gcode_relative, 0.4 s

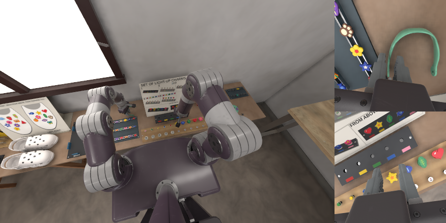R 366 -194 167, 40 -13 -91, -31 -95 0, 30. L 527 214 40, 0 0 -100, 88 -48 0, 18. Base. Head -13 61. Camera 7 -15 890, 47 -11 -87, -23 -97 0

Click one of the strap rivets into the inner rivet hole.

T2 G91 G1 X5.3 Y6.7 Z10.6 A0.0 B-0.2 C-12.7 S17.8
